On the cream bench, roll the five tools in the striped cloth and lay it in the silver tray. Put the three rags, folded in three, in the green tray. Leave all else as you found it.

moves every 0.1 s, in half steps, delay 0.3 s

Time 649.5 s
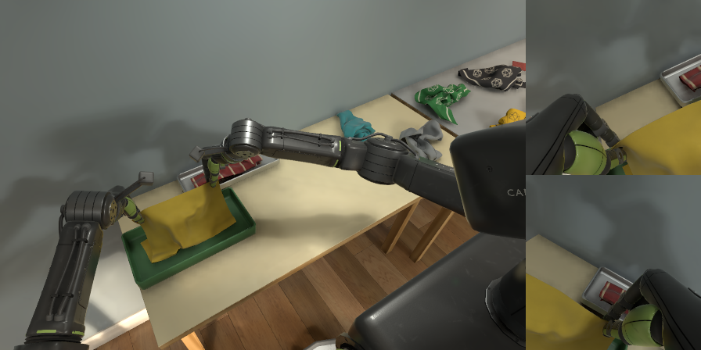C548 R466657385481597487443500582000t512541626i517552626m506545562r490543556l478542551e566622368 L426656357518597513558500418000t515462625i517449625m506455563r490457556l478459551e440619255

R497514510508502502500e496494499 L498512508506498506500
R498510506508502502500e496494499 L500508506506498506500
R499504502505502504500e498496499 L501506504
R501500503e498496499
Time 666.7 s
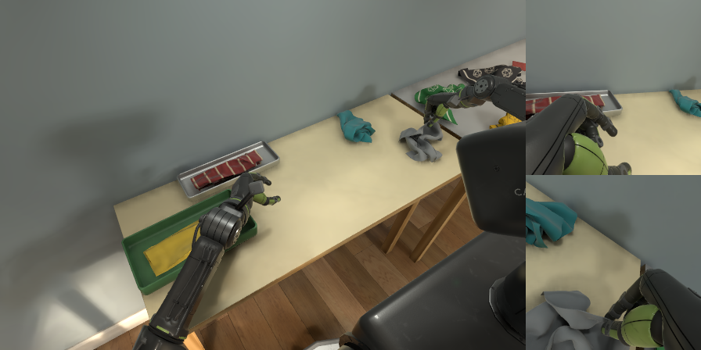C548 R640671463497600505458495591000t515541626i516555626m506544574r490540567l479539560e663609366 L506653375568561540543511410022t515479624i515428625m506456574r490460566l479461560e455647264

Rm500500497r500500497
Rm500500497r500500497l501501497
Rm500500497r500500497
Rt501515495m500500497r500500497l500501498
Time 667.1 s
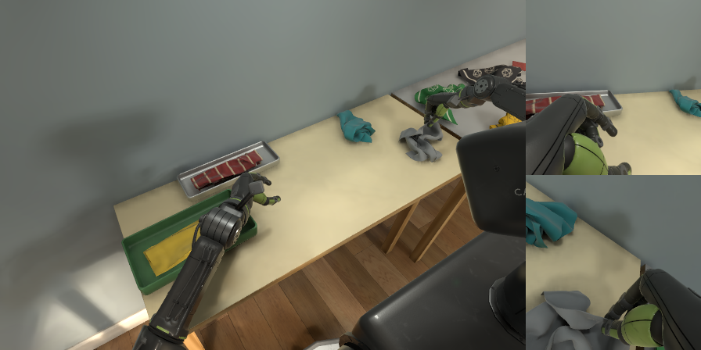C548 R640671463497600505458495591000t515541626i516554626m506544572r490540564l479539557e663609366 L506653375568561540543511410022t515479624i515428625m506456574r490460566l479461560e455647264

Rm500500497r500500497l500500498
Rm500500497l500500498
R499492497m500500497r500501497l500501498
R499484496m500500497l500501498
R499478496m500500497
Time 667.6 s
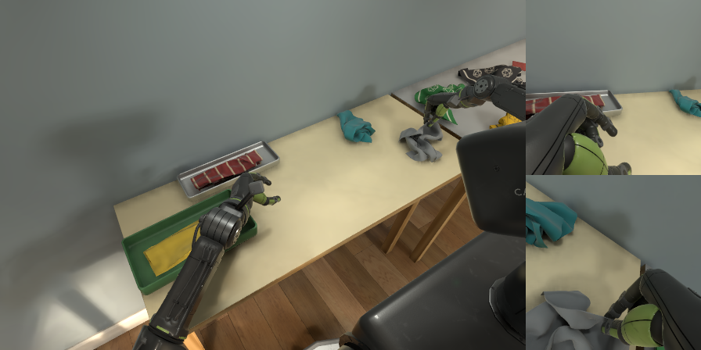C548 R640671463497600505458495591000t515542626i517555626m506544569r490540561l479540555e663609366 L506653375568561540543511410022t515479624i515428625m506456574r490460566l479461560e455647264

R497472495m500501498r500501499l500501499
R495466494
R494462492m500501499
R492462491r499501499
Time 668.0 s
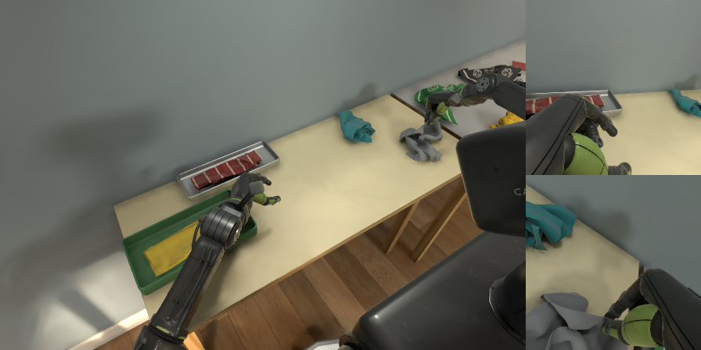C548 R640669462497600505458495591000t515542626i517555626m506544564r490541557l478541552e663608365 L506653375568561540543511410022t515479624i515428625m506456574r490460566l479461560e455647264

R493462489
R489462488r500501499
R487464488502500501500
R488464486504500501500
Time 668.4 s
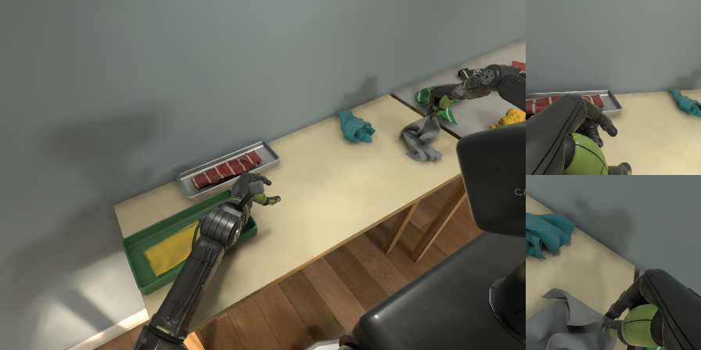C548 R639663461497600505458495591000t515542626i517555626m506545563r490542557l478542551e665606364 L506653375568561540543511410022t515479624i515428625m506456574r490460566l479461560e455647264

R486466483504500501500
R486470485
R485474487503500503500
R488480490
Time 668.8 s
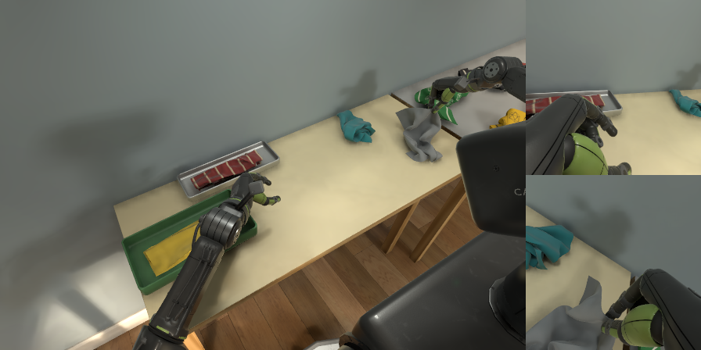C548 R637654459496600506458493591000t515542626i517555626m506545563r490543556l478542551e668603362 L506653375568561540543511410022t515479624i515428625m506456574r490460566l479461560e455647264

R494486492
R495490494
hold
hold
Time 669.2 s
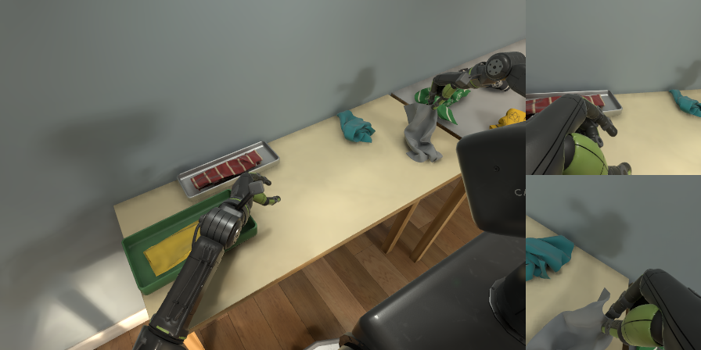C548 R634649457495600508458490590000t515542626i517555626m506545563r490543556l478542551e670602360 L506653375568561540543511410022t515479624i515428625m506456574r490460566l479461560e455647264

hold
hold
hold
hold
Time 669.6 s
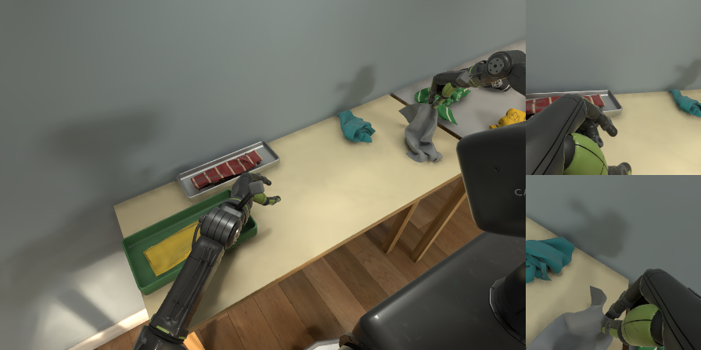C548 R633648457495600508458490590000t515542626i517555626m506545563r490543556l478542551e670602359 L506653375568561540543511410022t515479624i515428625m506456574r490460566l479461560e455647264

hold
hold
hold
hold
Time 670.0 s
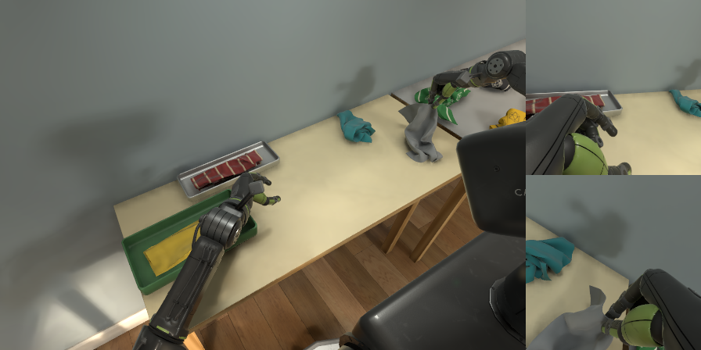C548 R633648457495600508458490590000t515542626i517555626m506545563r490543556l478542551e670602359 L506653375568561540543511410022t515479624i515428625m506456574r490460566l479461560e455647264

R496492492502500501500
R493486489504500501500
R490480486504498501500
R486474483504498501500
R482468478506498502500
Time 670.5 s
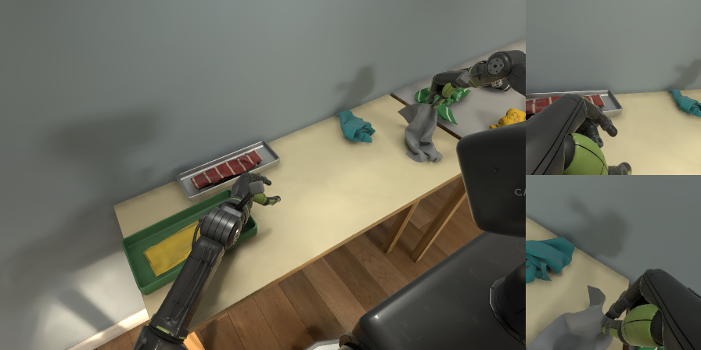C548 R633648456495599509458490590000t515542626i517555626m506545563r490543556l478542551e670601359 L506653375568561540543511410022t515479624i515428625m506456574r490460566l479461560e455647264

R477466474505498504500
R472462470505498504500
R466458468508496502500
R461454465510496503500
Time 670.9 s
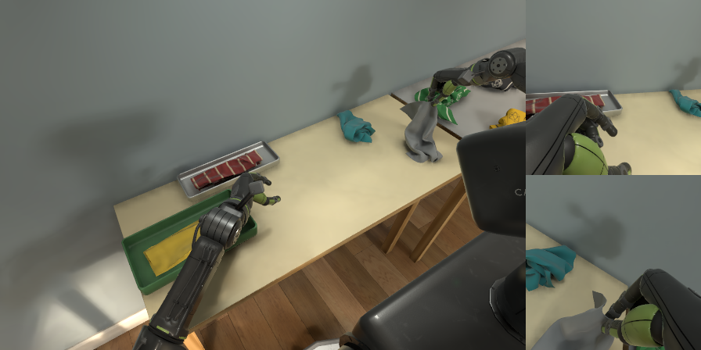C548 R630643453493599512457486589000t515542626i517555626m506545563r490543556l478542551e673600356 L506653375568561540543511410022t515479624i515428625m506456574r490460566l479461560e455647264

R456454461509496505500
R454458460507494504500
R450464459508494502500
R447468460508494502500
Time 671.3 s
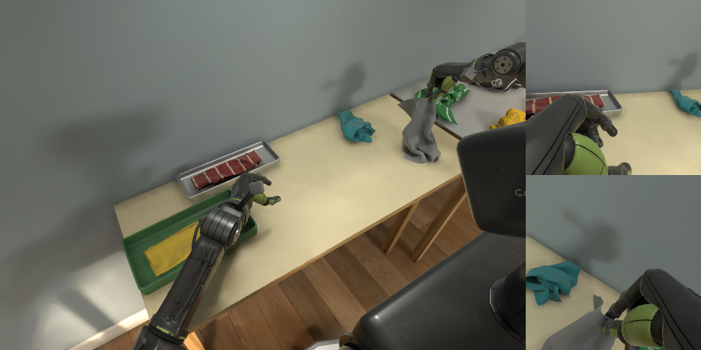C548 R624636448491598516456481588000t515542626i517555626m506545563r490543556l478542551e676598352 L506653375568561540543511410022t515479624i515428625m506456574r490460566l479461560e455647264

R446470460508494502500
R444472459508494502500
R442472459506494502500
R440474458506494502500
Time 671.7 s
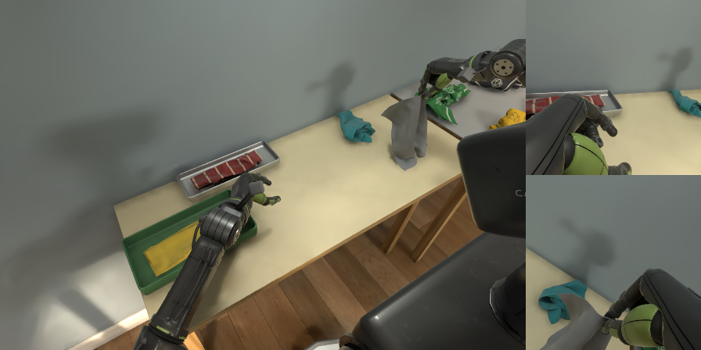C548 R613628440487597522453474584000t515542626i517555626m506545563r490543556l478542551e678597349 L506653375568561540543511410022t515479624i515428625m506456574r490460566l479461560e455647264

R438476457508492502500
R438478457508492502500
R438480457506494500500
R438484457504494499500
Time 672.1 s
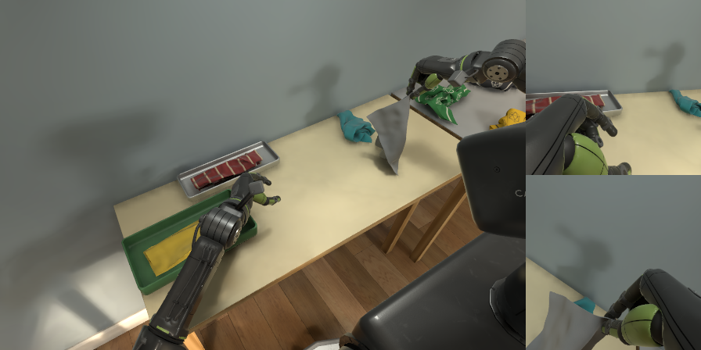C548 R599621430484595527449469580000t515542626i517555626m506545563r490543556l478542551e677597350 L506653375568561540543511410022t515479624i515428625m506456574r490460566l479461560e455647264

R435486459506494502500
R437490459506494502500e475504534
R437492459504496499500e472502537
R437492459504496499500
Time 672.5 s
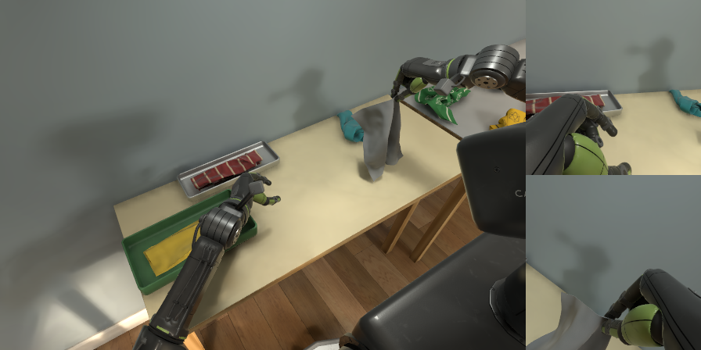C548 R585617421482593531445465576000t515542626i517555626m506545563r490543556l478542551e674598355 L506653375568561540543511410022t515479624i515428625m506456574r490460566l479461560e455647264

R435494459504496501500
R435494459504496501500
R437494459504496499500
R441494462504496499500
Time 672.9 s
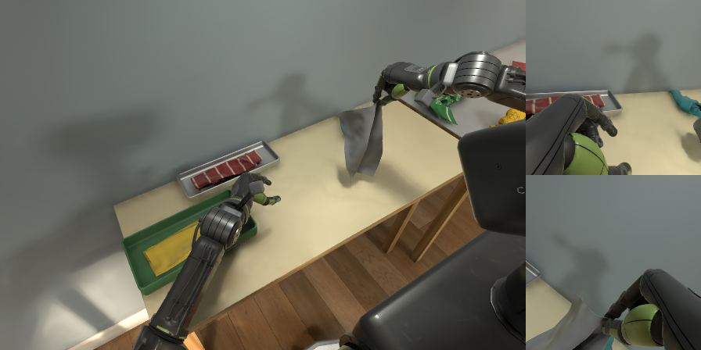C548 R571616413480592534443462572000t515542626i517555626m506545563r490543556l478542551e667599362 L506653375568561540543511410022t515479624i515428625m506456574r490460566l479461560e455647264

R448496467e453500536
R455496469502498501500e453498529
R460496473502498501500
R467498477502498501500
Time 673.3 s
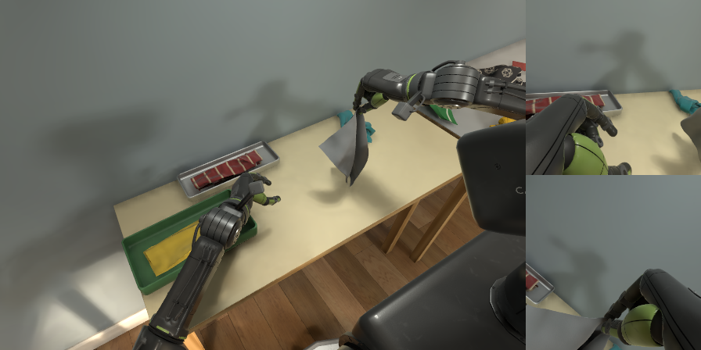C548 R559615406479591535441460570000t515542626i517555626m506545563r490543556l478542551e656602372 L506653375568561540543511410022t515479624i515428625m506456574r490460566l479461560e455647264

R472500481
R480498485501498498500
R485498489
hold
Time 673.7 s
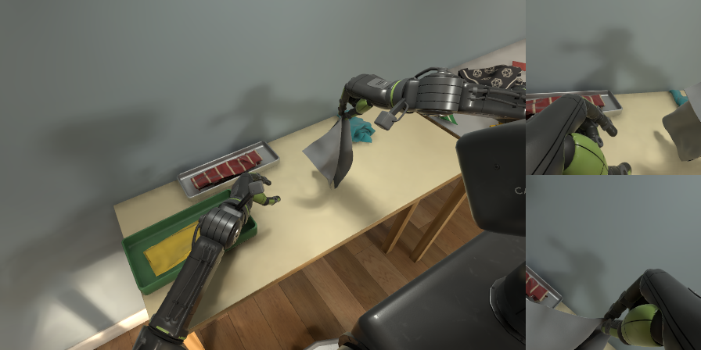C548 R548615399478591536440458568000t515542626i517555626m506545563r490543556l478542551e647602377 L506653375568561540543511410022t515479624i515428625m506456574r490460566l479461560e455647264

hold
hold
hold
hold
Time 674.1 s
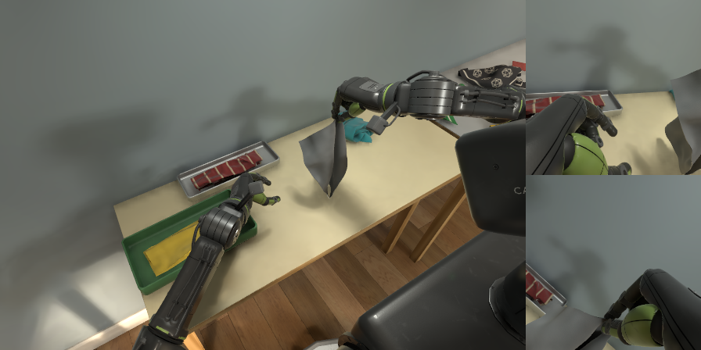C548 R545615397479591536439459568000t515542626i517555626m506545563r490543556l478542551e643602379 L506653375568561540543511410022t515479624i515428625m506456574r490460566l479461560e455647264

hold
hold
hold
hold
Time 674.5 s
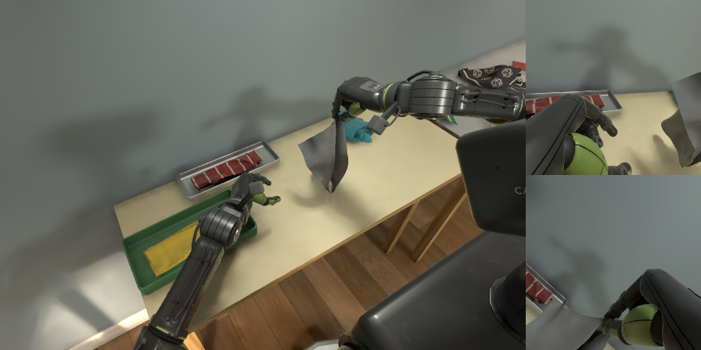C548 R545615397479591536439458568000t515542626i517555626m506545563r490543556l478542551e643602379 L506653375568561540543511410022t515479624i515428625m506456574r490460566l479461560e455647264

hold
hold
hold
hold
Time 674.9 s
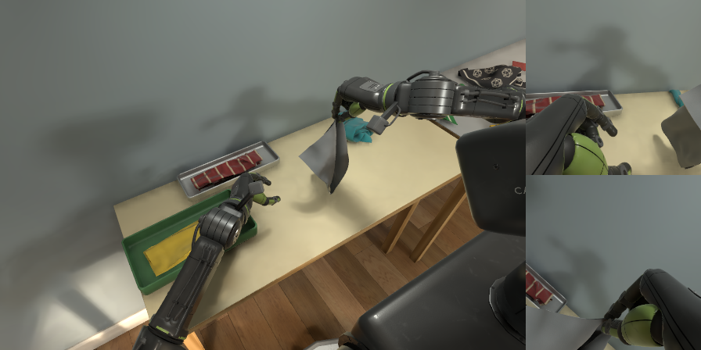C548 R545615398479591536439459568000t515542626i517555626m506545563r490543556l478542551e643602379 L506653375568561540543511410022t515479624i515428625m506456574r490460566l479461560e455647264

hold
hold
hold
hold
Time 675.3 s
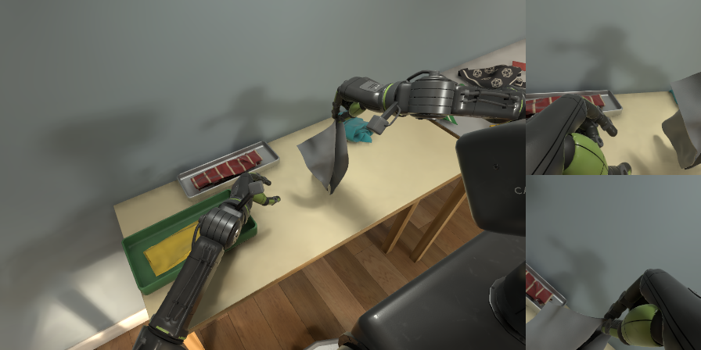C548 R545615398479591536439459568000t515542626i517555626m506545563r490543556l478542551e643602379 L506653375568561540543511410022t515479624i515428625m506456574r490460566l479461560e455647264

hold
hold
hold
hold
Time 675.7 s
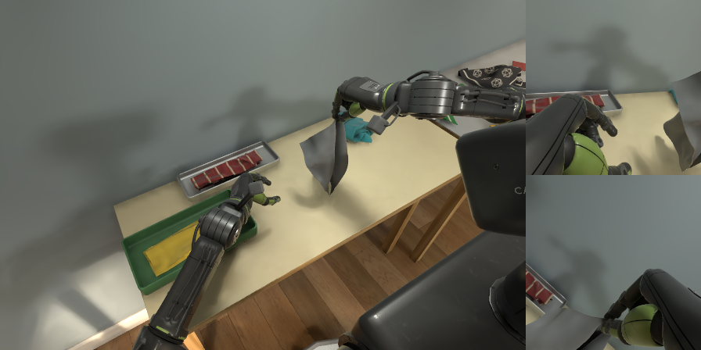C548 R545615398479591536439459568000t515542626i517555626m506545563r490543556l478542551e643602379 L506653375568561540543511410022t515479624i515428625m506456574r490460566l479461560e455647264

hold
hold
hold
hold
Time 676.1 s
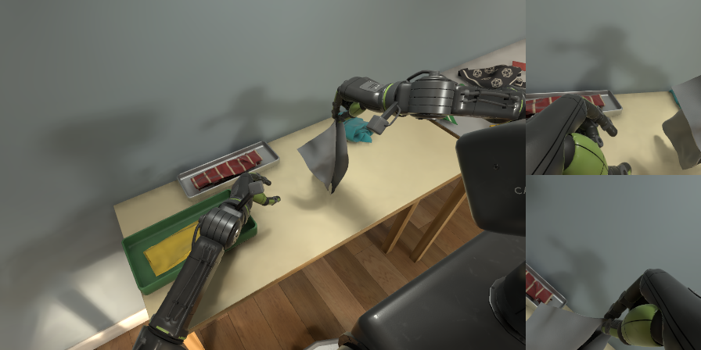C548 R545615398479591536439459568000t515542626i517555626m506545563r490543556l478542551e643602379 L506653375568561540543511410022t515479624i515428625m506456574r490460566l479461560e455647264

hold
hold
hold
hold
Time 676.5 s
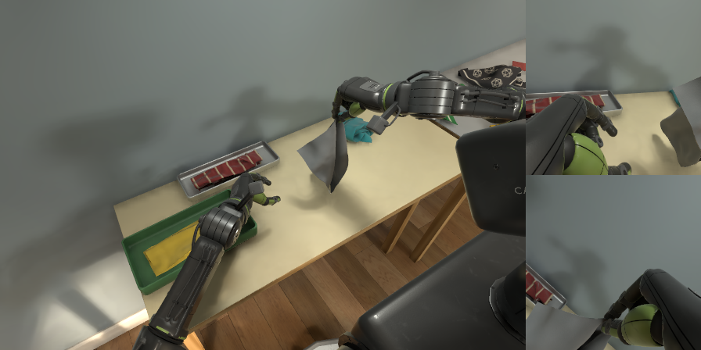C548 R545615398479591536439459568000t515542626i517555626m506545563r490543556l478542551e643602379 L506653375568561540543511410022t515479624i515428625m506456574r490460566l479461560e455647264

hold
hold
hold
hold
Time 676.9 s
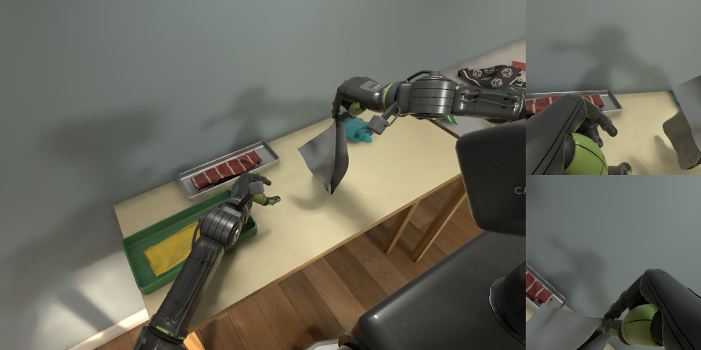C548 R545615398479591536439459568000t515542626i517555626m506545563r490543556l478542551e643602379 L506653375568561540543511410022t515479624i515428625m506456574r490460566l479461560e455647264

hold
hold
hold
hold
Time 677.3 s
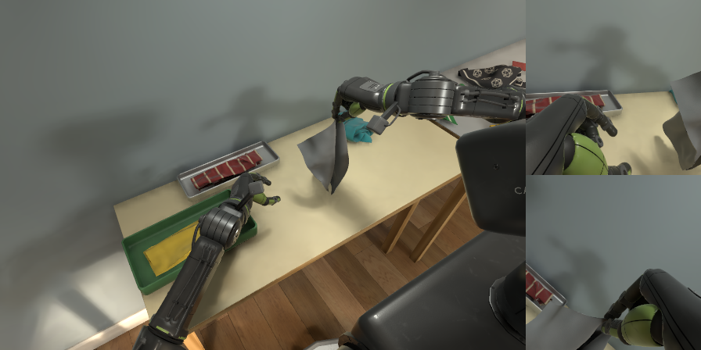C548 R545615398479591536439459568000t515542626i517555626m506545563r490543556l478542551e643602379 L506653375568561540543511410022t515479624i515428625m506456574r490460566l479461560e455647264

hold
hold
hold
hold
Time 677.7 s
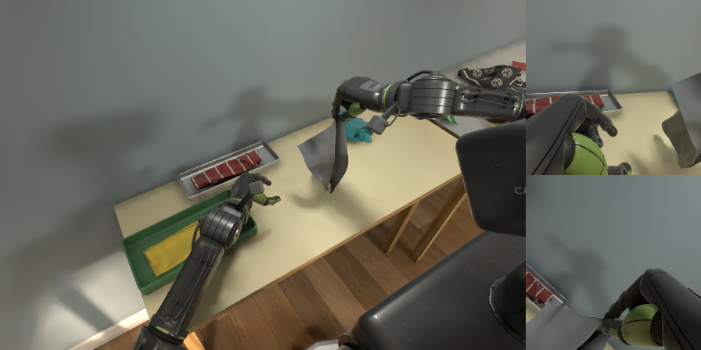C548 R545615398479591536439459568000t515542626i517555626m506545563r490543556l478542551e643602379 L506653375568561540543511410022t515479624i515428625m506456574r490460566l479461560e455647264

R499498497500498500500 L501496498
R501498498500496500500
R500496500499496502500 L503494499
R500496500499494502500 L503492499501500498500
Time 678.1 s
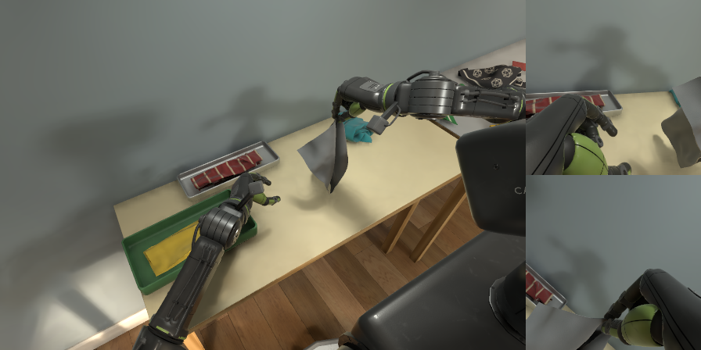C548 R545615398479591536439459568000t515542626i517555626m506545563r490543556l478542551e643602379 L506653375568561540543511410022t515479624i515428625m506456574r490460566l479461560e455647264

R500498500498490499500 L503490499499502497500
R499498502496488499500 L503490499499502497500
R499498504496486501500 L502488501
R499498502497484501500 L504486501501500496500
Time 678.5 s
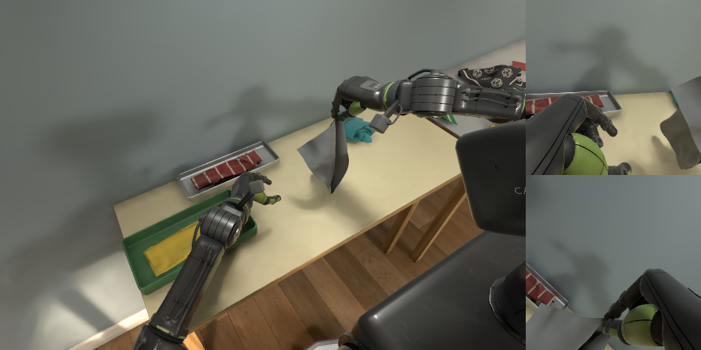C548 R544615398477591535438458566000t515542626i517555626m506545563r490543556l478542551e644602379 L506653375568561540543511410022t515479624i515428625m506456574r490460566l479461560e455647265

R501496503497484501500 L506484500501502496500
R501494504497482503500 L506484500499502496500
R499496504496480501500 L506484500499502496500
R499498504496480501500 L506484500
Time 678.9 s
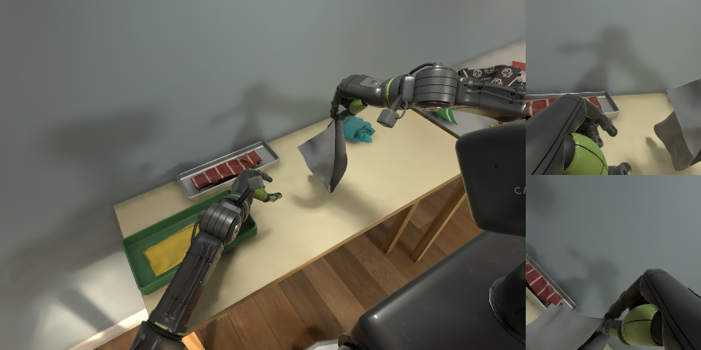C548 R544615398474592531431460561000t515542626i517555626m506545563r490543556l478542551e648602377 L506651375569560539543510410022t515479624i515428625m506456574r490460566l479461560e455646266

R499496504497480501500 L506484502501502496500
R499496504497480501500 L506484502502502494500
R499496504497480501500 L506484500
R499498504497480501500 L506482500499502496500
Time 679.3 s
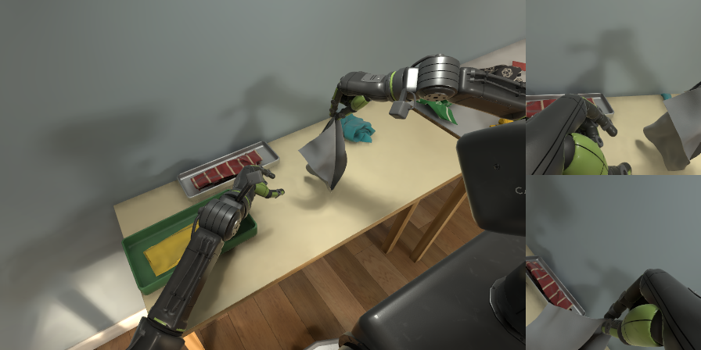C548 R544615400469592523423461550000t515542626i517555626m506545563r490543556l478542551e651602375 L508647376572558538542508409022t515479624i515428625m506456574r490460566l479461560e455645267

R499498504498480499500 L508482500499502496500
R497496503498480499500 L508484502501502496500
R497496503499480502500 L508486502502502494500e495492509
R497498503499480502500e497498501 L506484502500502494500e495492509
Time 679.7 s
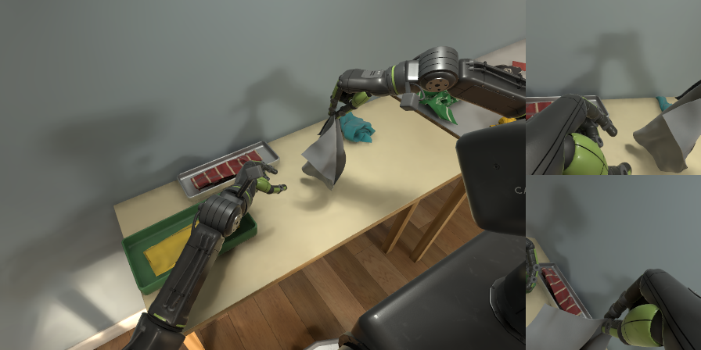C548 R544614401466592518417462540000t515542626i517555626m506545563r490543556l478542551e653602374 L509644376574555538541507409022t515479624i515428625m506456574r490460566l479461560e455645269

R499498504498480499500 L506484500499502496500
R499494504500480500500 L508482500501502496500
R499498502500480500500 L510484501502502494500
R497498503500480500500 L510484503502502494500
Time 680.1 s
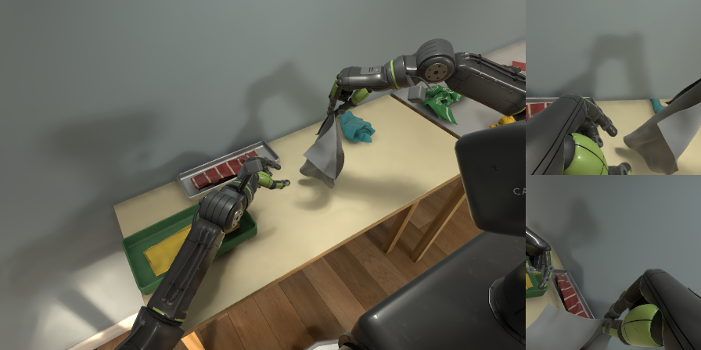C548 R543615402463592510411462526000t515542626i517554626m506545563r490543556l478542551e652603374 L511641377577552536539506408022t515479624i515428625m506456574r490460566l479461560e454644271

R497496503500480500500 L510484503502502494500
R499498504500480500500 L510484503502502494500
R499498504500482500500 L508486500499502496500
R499496504500484500500 L508486500499502496500
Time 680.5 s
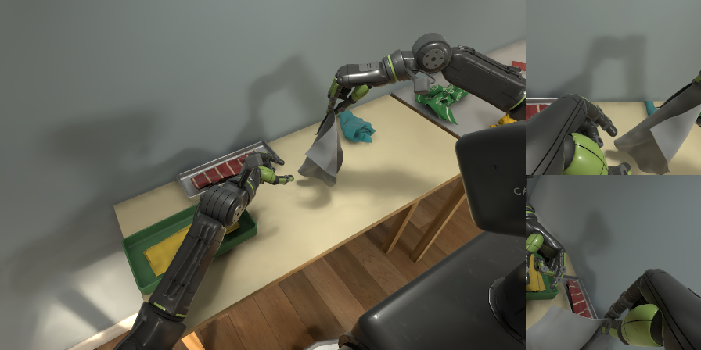C548 R543614404462593505408462513000t515542626i517554626m506545563r490543556l478542551e650604376 L514638378580549536538505408022t515479624i515428625m506456574r490460566l479461560e455644273

R497496501502486501500 L508488500501502496500
R497498501502488501500 L506490500501502496500
R497498501500490500500 L504490499
R500498500500492500500 L504492499501500498500
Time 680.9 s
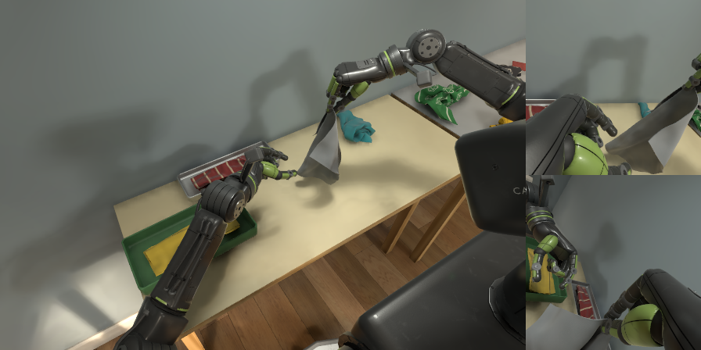C548 R543614405462593499407462500000t515542626i517554626m506545563r490543556l478542551e646605377 L516635379582546534537503407022t515479624i515428625m506456574r490460566l479461560e456643275

R500496500502494501500 L504494499
R501498498503496499500 L503494499501502498500
R499498497
R499498497500498500500
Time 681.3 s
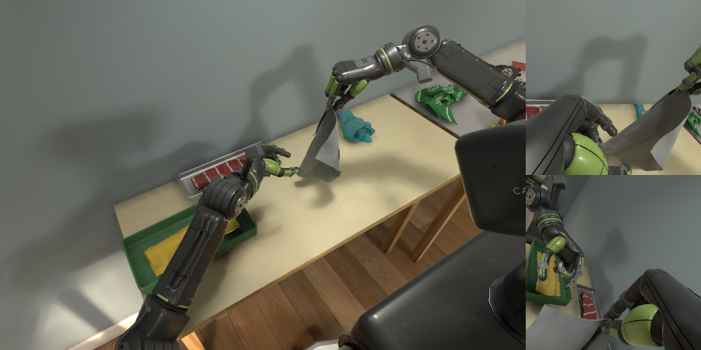C548 R542614406462592497408462493000t515542626i517554626m506545563r490543556l478542551e644606378 L517633379583544534536503407022t515479624i515428625m506456574r490460566l479461560e456643276

hold
hold
hold
hold
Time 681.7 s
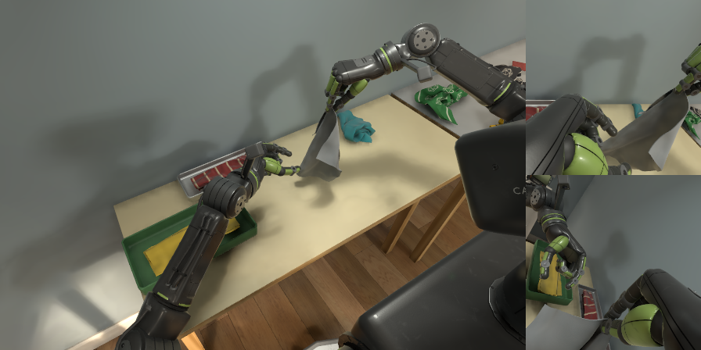C548 R542615406462593497408462490000t515542626i517554626m506545563r490543556l478542551e643606379 L517632380584543533535503407022t515479624i515428625m506456574r490460566l479461560e456643276

hold
hold
hold
hold
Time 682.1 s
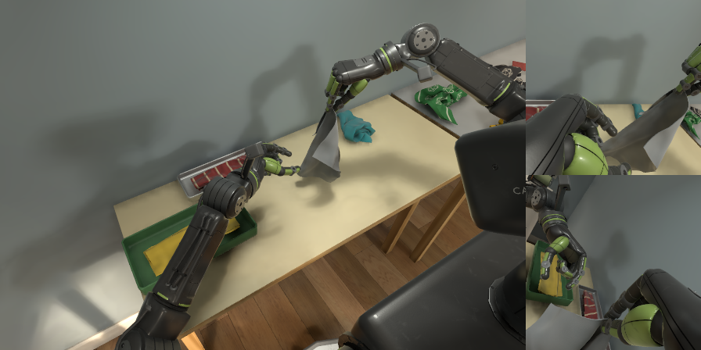C548 R542615406462593496408462490000t515542626i517554626m506545563r490543556l478542551e643606379 L517632380584543533535503407022t515479624i515428625m506456574r490460566l479461560e456643276

hold
hold
L504498501t500499500i499501500
L508498502
L513498506502498501500
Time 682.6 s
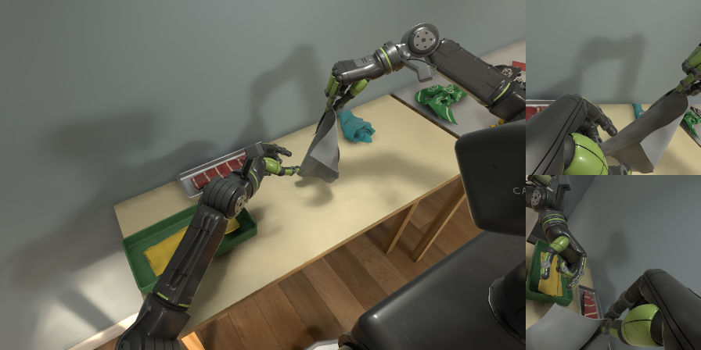C548 R542615406462593496408462490000t515542626i517554626m506545563r490543556l478542551e643606379 L517632380584543533535503407022t515479624i515428625m506456574r490460566l479461560e456643276

L518498510i500501500
L524498512
L525498514
L527498513
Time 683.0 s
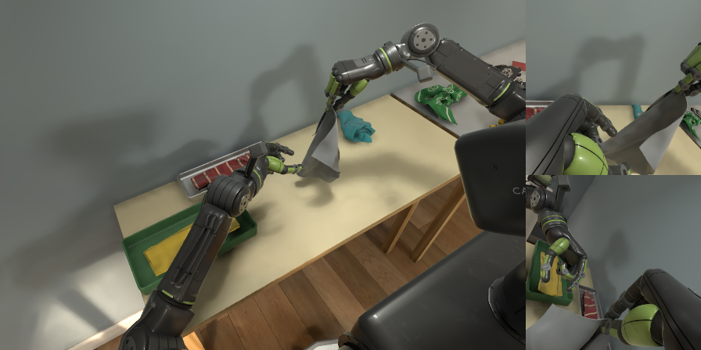C548 R542615406462593496408462490000t515542626i517554626m506545563r490543556l478542551e643606379 L519633381583543534536504407021t515478624i515428626m506457574r490460566l479461560e457644278

L527498513t500499500i500501500
L526500512t501495499i501505499m500500499r500500499l500500499
L526500510t500497500i500503500m500500501r499500500l501500500
L525502508t500496499i500504499m499500500r500500499l500500499
